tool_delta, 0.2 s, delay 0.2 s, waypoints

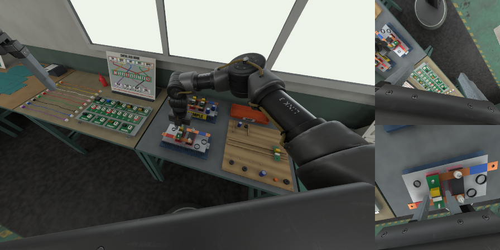R -35 579 425, 0 100 0, 95 0 -30, 39. L -366 172 227, 0 100 0, -94 0 -35, 110. Base. Camera 1533, 0 79 61, 100 0 0

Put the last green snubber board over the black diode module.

R511579481500499499500 L500500499 B500500500
